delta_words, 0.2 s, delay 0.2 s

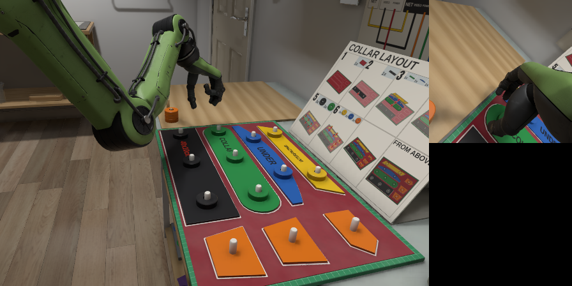R -20 303 849, 0 100 0, 83 0 56, 48, tips 15 15 124, 24 78 125, 6 78 125, -10 40 65. Base. Camera 397, 2 45 89, 100 -3 0

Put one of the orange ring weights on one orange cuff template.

R left 66 down 4 away 36 ccw 17 open 1t500500500i500500500m500500500r500500499 B500500500
